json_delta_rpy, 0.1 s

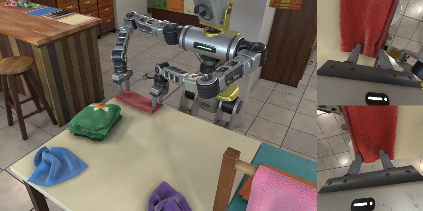R 272 -385 864, 0 14 -99, 100 6 1, 52. L 257 -169 864, 1 -14 -99, -100 -5 0, 52. Base. Camera 1223 538 1659, -67 -48 -56, -59 81 1

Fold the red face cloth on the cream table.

{"right": {"position": {"x": -0.1, "y": 0.0, "z": 4.0}}, "left": {"position": {"x": 0.0, "y": 0.0, "z": 4.0}}}
